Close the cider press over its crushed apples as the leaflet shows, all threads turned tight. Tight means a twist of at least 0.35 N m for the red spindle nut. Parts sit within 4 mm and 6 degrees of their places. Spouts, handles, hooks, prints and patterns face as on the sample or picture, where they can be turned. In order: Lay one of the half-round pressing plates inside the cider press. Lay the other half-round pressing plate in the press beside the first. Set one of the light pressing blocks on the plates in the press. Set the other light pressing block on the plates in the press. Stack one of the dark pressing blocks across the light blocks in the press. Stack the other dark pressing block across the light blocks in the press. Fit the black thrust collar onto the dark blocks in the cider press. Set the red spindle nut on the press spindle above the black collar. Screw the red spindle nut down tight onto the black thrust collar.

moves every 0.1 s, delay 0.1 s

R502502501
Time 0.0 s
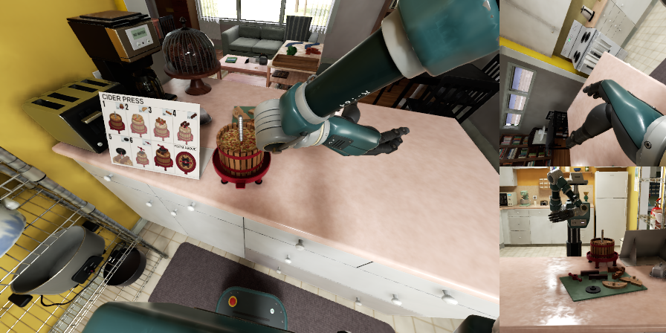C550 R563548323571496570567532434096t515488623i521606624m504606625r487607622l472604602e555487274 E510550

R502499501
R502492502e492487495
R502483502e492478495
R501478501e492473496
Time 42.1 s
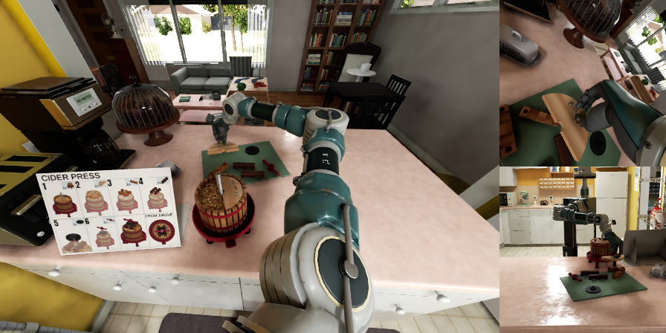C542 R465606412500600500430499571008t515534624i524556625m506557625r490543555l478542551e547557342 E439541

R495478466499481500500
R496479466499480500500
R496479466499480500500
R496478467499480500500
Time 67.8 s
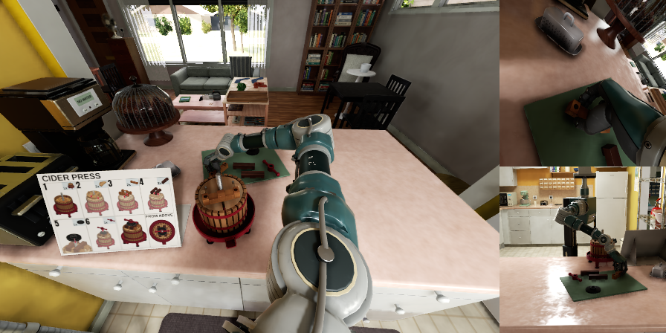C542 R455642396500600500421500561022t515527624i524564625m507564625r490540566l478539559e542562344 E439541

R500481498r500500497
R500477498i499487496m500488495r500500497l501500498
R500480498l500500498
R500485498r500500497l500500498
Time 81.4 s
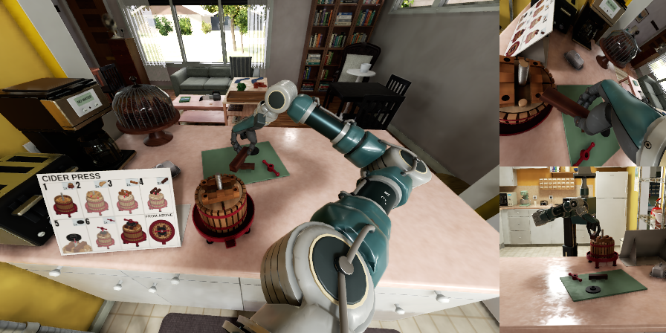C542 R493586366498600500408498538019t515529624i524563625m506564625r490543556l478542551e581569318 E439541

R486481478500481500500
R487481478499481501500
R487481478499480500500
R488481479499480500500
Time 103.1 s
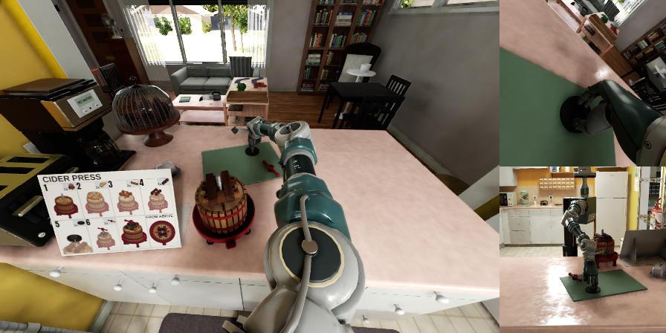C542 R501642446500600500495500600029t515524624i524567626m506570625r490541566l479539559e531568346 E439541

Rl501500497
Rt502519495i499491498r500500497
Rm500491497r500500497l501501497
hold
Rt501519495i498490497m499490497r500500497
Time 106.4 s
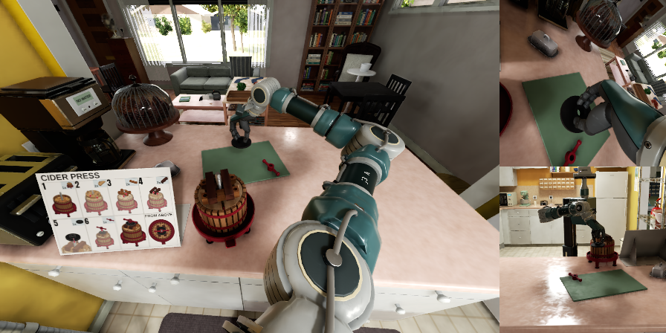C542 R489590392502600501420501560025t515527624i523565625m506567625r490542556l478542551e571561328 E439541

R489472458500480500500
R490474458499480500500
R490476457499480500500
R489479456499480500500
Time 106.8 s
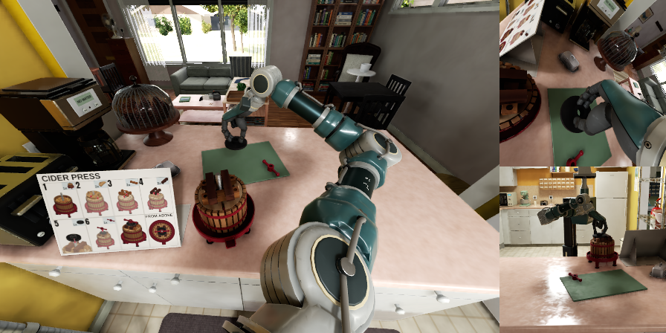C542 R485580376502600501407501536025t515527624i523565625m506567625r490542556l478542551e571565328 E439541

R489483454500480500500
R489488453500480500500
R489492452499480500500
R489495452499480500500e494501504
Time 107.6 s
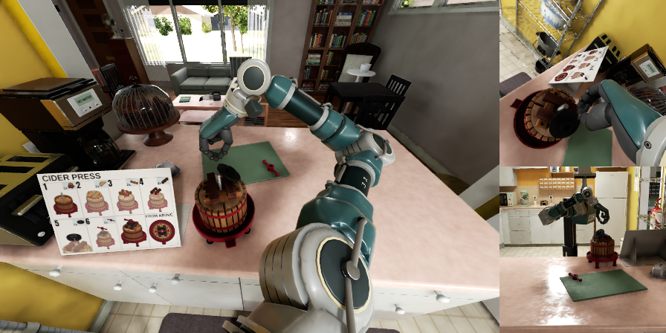C542 R477574340501600503402502483000t516547618i522556622m505556621r490542556l478542551e569565330 E439541

R498514488t499485506i502506503m501506504r500498510l501497509
R500511497t499489506i501503503m501502504
Rt499492505i501501502
R500501499t500501501i500497500m500497501r500500503l500500502
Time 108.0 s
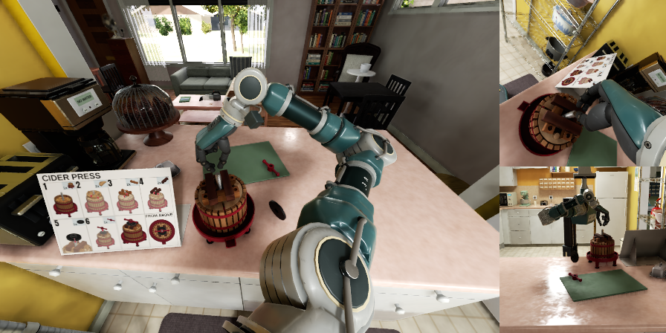C542 R476577335501600502403502477007t515537624i523560625m506559625r490540565l479539559e570565330 E439541

Rt500505500i500495500m500495500
Rt500505500i500495500m500495500
Ri500496500m500495500
Ri500496500m500498500
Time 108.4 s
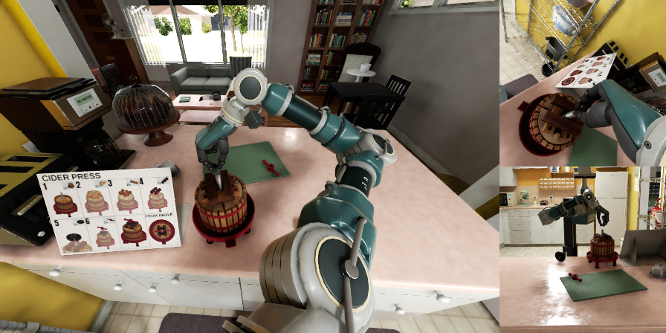C542 R476577335501600502403502477000t515541624i524555626m506553625r490540566l479539560e570565330 E439541

Rt501510496i499495498m499495497r500500499l500501499
Rt502520492i498490496m499491495r500500497l501500497
Rt502523490i497489495m499489494l501501497
Rt501513495i498494497m500494497r500500497
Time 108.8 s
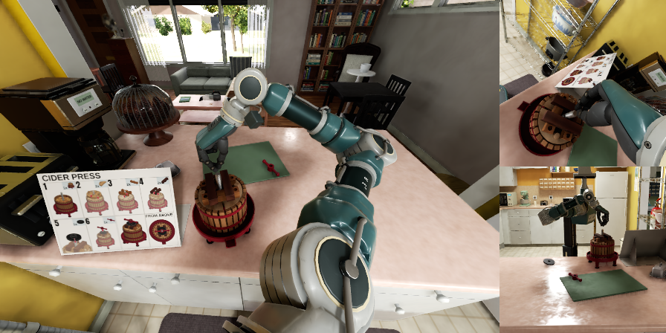C542 R476577336501600502403502477000t515545623i524552625m506551624r490540564l479539558e570565330 E439541

Rt500503499i499498499m500498499r500500497l501501497
Rt500500499i500499500m499500501
Ri500499500m499500500r500500497l500500498
Ri500499500r500501498l500501499
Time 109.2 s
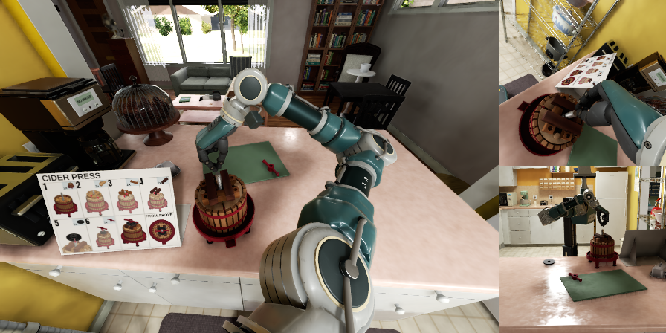C542 R476577336501600502403502477000t515544624i524553625m506551625r490540561l479540555e570565330 E439541

hold
Rm500499500r500501500
Rl500500501
Rt500502500
Rt499493503i500510503m500494494
Rt499473505i498529504m499487479r500500502l501499501
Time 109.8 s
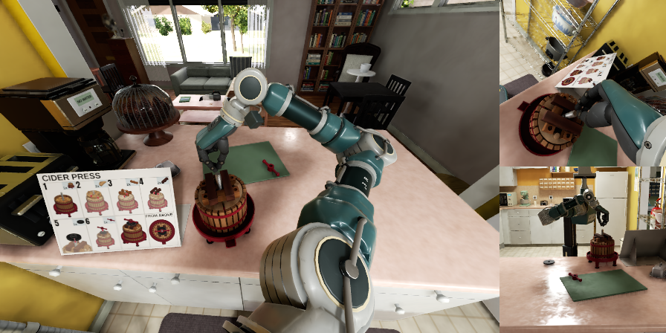C542 R476577336501600502403502477000t515543623i524553626m505551625r490541560l478541555e570565330 E439541

Rt498460502i496540501m499488461l500500501
Rt499457498i494536497m500498457r500500503l500500502
Rt501470496i493525495m501504473r500501503l500500502
Rt501480496i495518495m502504490r500500502
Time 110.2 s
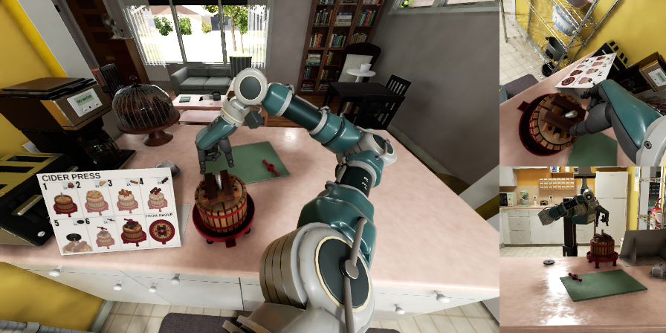C542 R476577336501600502403502477049t514502626i519591628m505540581r490541562l478541556e570565330 E439541

Rm501502497r500500502l500500502
hold
Rm500501498l500500501
R499502499t500504501i500495501r500499501l501499501
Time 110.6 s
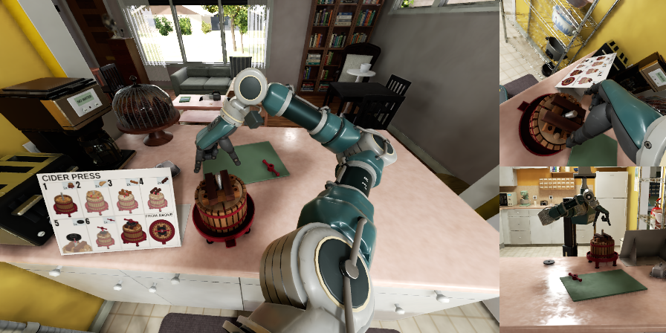C542 R476577336501600502403502477070t515488623i515603625m506543575r490541565l478540558e570565330 E439541

R499507502500499500500t500506502i500497501r500499501
R498513505499498500500t500510502i500495501m500500498r500499500
R497519509499498501500t500504500i500501499m500500499r500500501
R497522509499498501500t500503501i499500500r499500500
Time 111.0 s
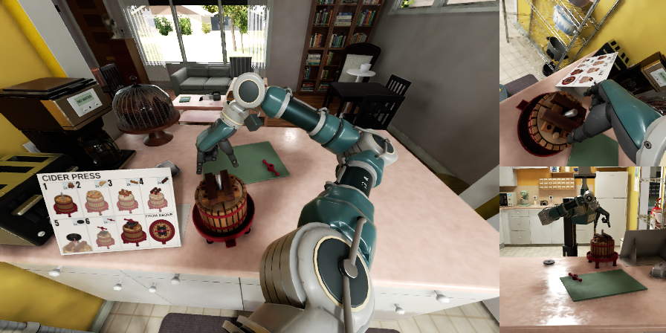C542 R475581337501600501403501475060t515495625i515598626m506543574r490540566l479539559e570565329 E439541

R498522507t500498499m500500501r500500501
R498519504500499500500t500499500
R499518501500499500500i500500499
R500517499i500502499
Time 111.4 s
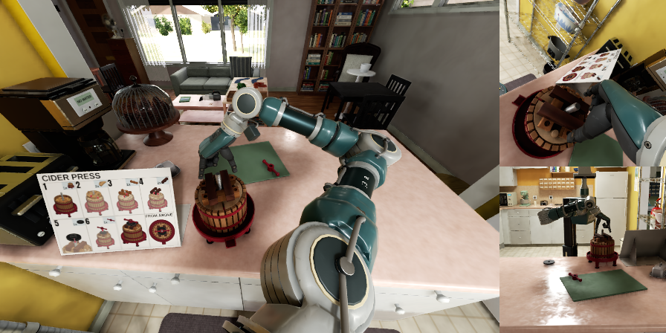C542 R474589340500600500404501473061t515495625i515599626m506543574r490540566l479539559e571565328 E439541

R500516498
R500512498
R500506499
hold
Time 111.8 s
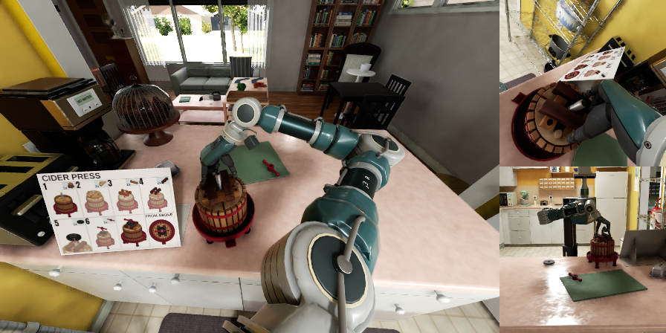C542 R474595340500600500404500473060t515495625i515596626m506543574r490540566l479539559e572565327 E439541

hold
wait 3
R500502500
hold
hold
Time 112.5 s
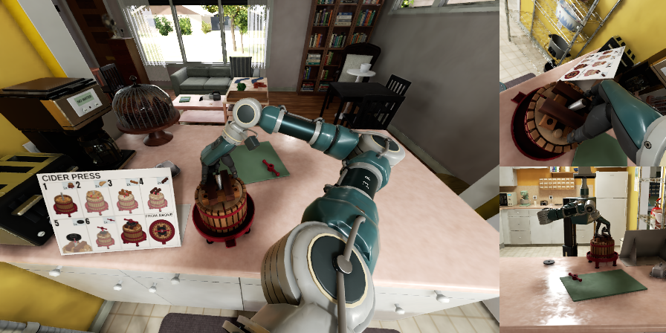C542 R474595341500600500404500473060t515495625i515596626m506543574r490540566l479539559e572565327 E439541

Ri500503499
Ri501504499
Ri501506498
Rt500506500
Rt500509500i500504499
Rt500503500i500499500m500500499r500500499
Rt500498499i500503499m500501500
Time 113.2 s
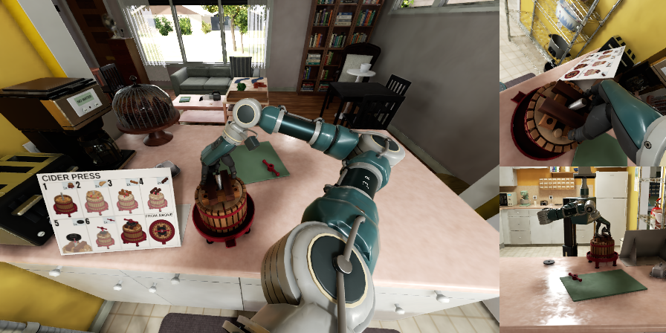C542 R474595341500600500404500473055t515502625i516599626m506543574r490540566l479539559e572565327 E439541

Rt500502500i500496500m500500501
Ri499492500m500500501
Rt500505500i500489500
Rt500501500i500501500
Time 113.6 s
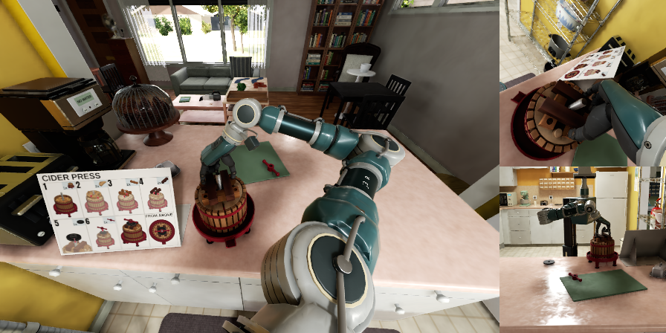C542 R474595341500600500404500473051t515503625i515593626m506544575r490540566l479539559e572565327 E439541

Rt500504500i500500501m500500498r500500499l500500499
Rt500510500i500494501m500500497r500500497l500500497
Ri500491500m500500497
Rm500500497r500500497
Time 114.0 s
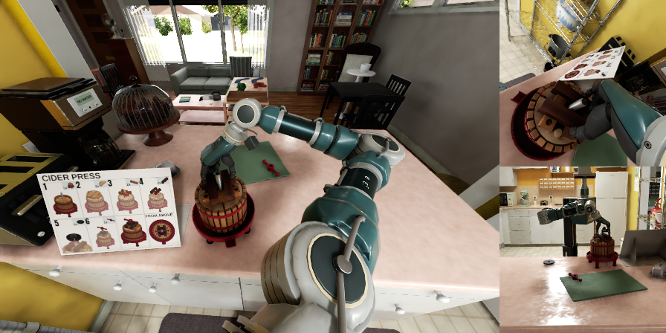C542 R474595341500600500404500473045t515507625i515591627m506544573r490540564l479539557e572565327 E439541

Rt500507500m500500497r500500497l501501498
Rt500508500i500493500m500500497l501501498
Rm500500497r500500497l501501498
Rm500500497r500500497l500500498
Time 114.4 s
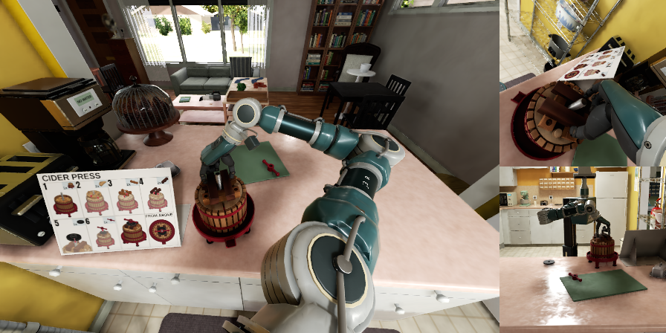C542 R474595341500600500404500473043t515508625i515589626m506544569r491540561l479540555e572565327 E439541

Rt500497500i500499500m500500506r500500505l500499504
R499502499t500496500m500500506l500499505
Rt500496500m500500506
hold
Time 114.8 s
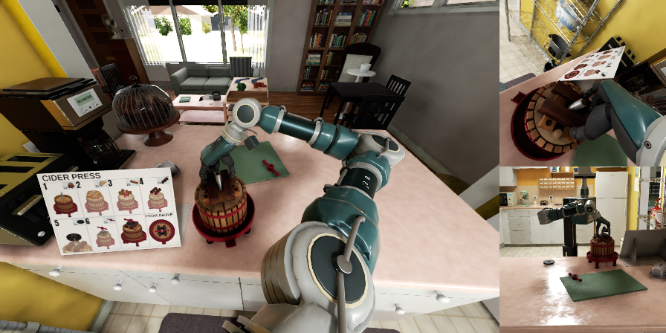C542 R474595341500600500404500473047t515505625i515590626m506544573r491540564l479539558e572565327 E439541

Ri501498499r499500501l500500501
Rt501500499
Rt500501500
R500500500i500498500
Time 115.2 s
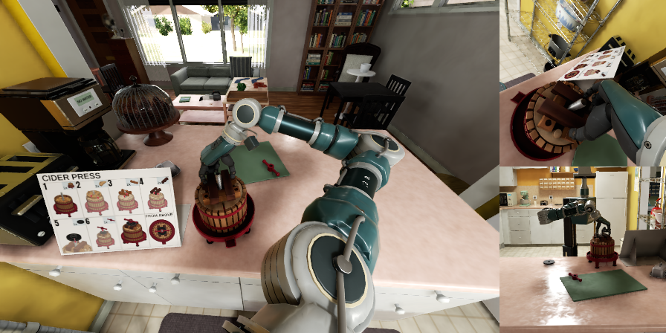C542 R474595341500600500404500473048t515504624i515589625m506544574r490540566l479539559e572565327 E439541

hold
R500500500t500502500i500498501
R500501500
hold
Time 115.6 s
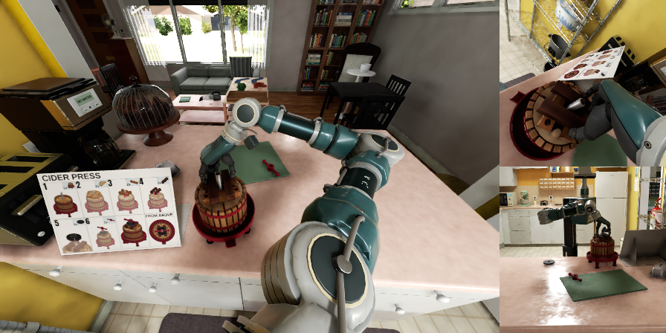C542 R474595342500600500404500473047t515504624i515588625m506544574r490540566l479539559e572565328 E439541

hold
Rt500502500
Rt499500500i499500500
Rt499493500i499507500
Rt499490500i499509500
